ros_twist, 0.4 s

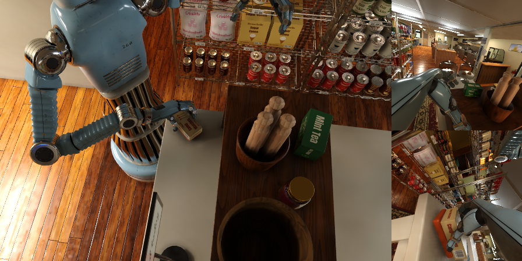R 320 68 45, 56 13 -82, -9 99 10, 71, tips 16 46 128, 25 133 128, 7 134 128, -11 128 122, -28 130 106. L 399 286 512, 43 -62 -66, -80 -59 3, 108, tips 16 -23 126, 25 -155 127, 6 -155 127, -11 -156 122, -28 -156 103. Camera 775 -219 1157, -32 25 -91, 61 79 0

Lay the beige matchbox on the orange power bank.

right_twist: {linear: {x: -0.003, y: 0.005, z: 0.001}, angular: {x: 0.00, y: 0.00, z: 0.00}}
right_gripper: {position: 0.088}
right_thumb: {thumb_x: 0.000, thumb_y: -0.024, thumb_z: -0.003}
right_index: {index_x: 0.000, index_y: 0.017, index_z: -0.002}
right_middle: {middle_x: 0.000, middle_y: 0.015, middle_z: -0.002}
right_ring: {ring_x: 0.000, ring_y: 0.030, ring_z: 0.000}
right_little: {little_x: 0.002, little_y: 0.020, little_z: 0.003}
left_twist: {linear: {x: -0.005, y: 0.008, z: -0.001}, angular: {x: -0.01, y: 0.00, z: 0.00}}
left_gripper: {position: 0.108}
left_thumb: {thumb_x: 0.000, thumb_y: 0.000, thumb_z: 0.000}
left_index: {index_x: 0.000, index_y: 0.000, index_z: 0.000}
left_middle: {middle_x: 0.000, middle_y: 0.000, middle_z: 0.000}
left_ring: {ring_x: 0.000, ring_y: 0.000, ring_z: 0.000}
left_little: {little_x: 0.000, little_y: 0.000, little_z: 0.000}
